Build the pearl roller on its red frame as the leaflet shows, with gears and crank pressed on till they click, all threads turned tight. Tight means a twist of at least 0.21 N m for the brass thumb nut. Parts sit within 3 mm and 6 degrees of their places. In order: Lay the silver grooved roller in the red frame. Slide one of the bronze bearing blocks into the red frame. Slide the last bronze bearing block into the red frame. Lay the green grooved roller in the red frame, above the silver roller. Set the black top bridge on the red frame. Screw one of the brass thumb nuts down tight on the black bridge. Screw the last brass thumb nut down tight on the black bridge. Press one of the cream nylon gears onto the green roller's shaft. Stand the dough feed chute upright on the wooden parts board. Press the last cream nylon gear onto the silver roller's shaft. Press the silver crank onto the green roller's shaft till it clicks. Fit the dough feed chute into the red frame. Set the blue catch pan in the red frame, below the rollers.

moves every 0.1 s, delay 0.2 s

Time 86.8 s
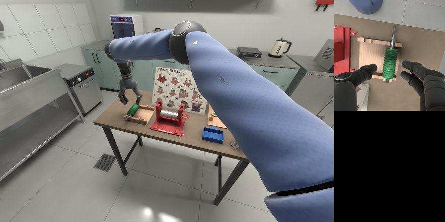C539 R441636435500600499403500524063t500456677i515542678m485541678e519527359 E502539

R500501499
hold
hold
hold
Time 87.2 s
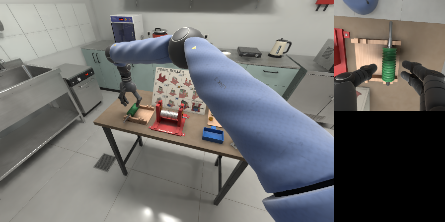C539 R440638435500600500404500528063t500456677i515542678m485541678e518528359 E502539

hold
R501499499
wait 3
R501506499500499500500
R502514499
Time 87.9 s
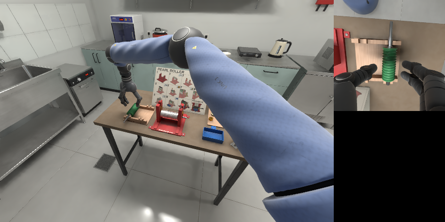C539 R441638435500600500404500528063t500456677i515542678m485541678e519528359 E502539

R502520499
R501523499
R500522499
R500516499
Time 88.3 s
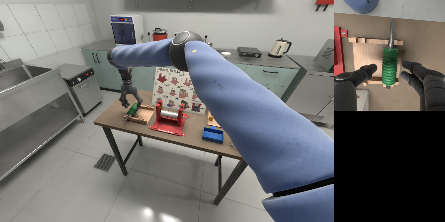C539 R441645435500600500404500527063t500456677i515542678m485541678e519534360 E502539

R500511498
R500507498
R501503499
hold
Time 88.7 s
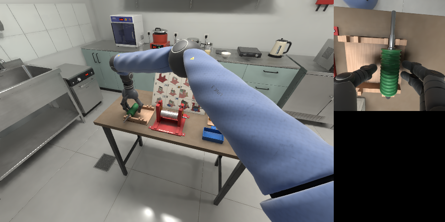C539 R441652435500600500404500527063t500456677i515542678m485541678e518538360 E502539

hold
R500499498
Rt500504500i500495500m500496500
Rt500512500i500488500m500488500
Rt500512500i500488500m500488500
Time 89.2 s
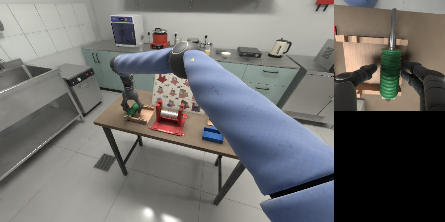C539 R441653435500600500404500527061t500457677i515541678m485541678e519538361 E502539

Rt500504499i500497499m500497500
Rt500509497i500492498m500493498
Rt500519493i500485495m500486495
R500497499t500526491i500480494m500480494
